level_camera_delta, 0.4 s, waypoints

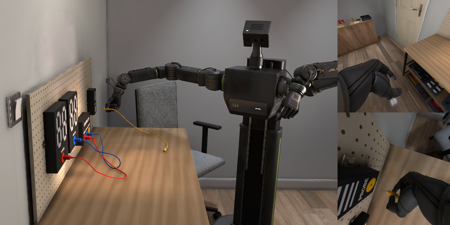R -332 510 2057, -43 45 -78, -1 86 51, 2, tips 15 28 90, 16 46 91, 5 38 53, -8 35 47, -18 35 43. L 440 373 1473, -47 84 29, 12 -26 96, 13, tips 12 -21 104, 13 -57 105, 6 -36 62, -8 -34 55, -18 -32 50. Base. Camera 654, 1 24 97, 100 -3 0

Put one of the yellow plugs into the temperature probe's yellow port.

R484502499500498499498t502512493i503488493m500500500r500500500l500500500 L500500500500500500501t500500501i500500500r500499500l500500499 B500500500
